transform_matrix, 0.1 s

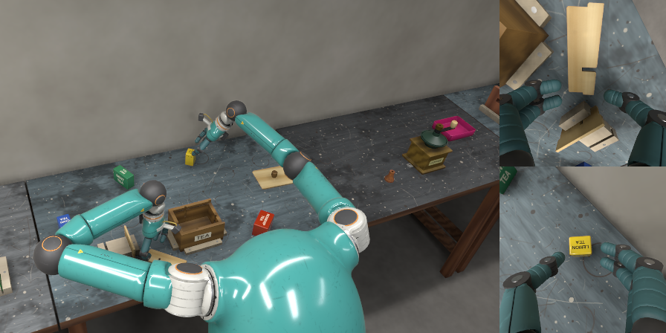R 760 -96 81, 35 42 -84, 77 -64 0, 49, tips 0 -34 146, 12 32 147, -12 32 147. L 391 205 45, 0 0 -100, -70 71 0, 53, tips 0 36 133, 12 -34 134, -12 -35 134. Base. Camera -531 525 1227, 63 -43 -65, -46 -88 12
right matrix: 0.536 0.768 0.349 0.760 0.646 -0.640 0.416 -0.096 0.543 0.002 -0.840 0.081; gripper: 0.049; thumb: 0.000 -0.034 0.146; index: 0.012 0.032 0.147; middle: -0.012 0.032 0.147
left matrix: -0.710 -0.704 0.000 0.391 -0.704 0.710 -0.002 0.205 0.002 -0.002 -1.000 0.045; gripper: 0.053; thumb: 0.000 0.036 0.133; index: 0.012 -0.034 0.134; middle: -0.012 -0.035 0.134
base: 0.000 0.000 0.000

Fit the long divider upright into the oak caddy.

right index: 0.012 0.033 0.147; middle: -0.012 0.033 0.147
left matrix: -0.711 -0.704 0.000 0.391 -0.704 0.711 -0.002 0.205 0.001 -0.002 -1.000 0.042; thumb: 0.000 0.035 0.133; middle: -0.012 -0.034 0.134
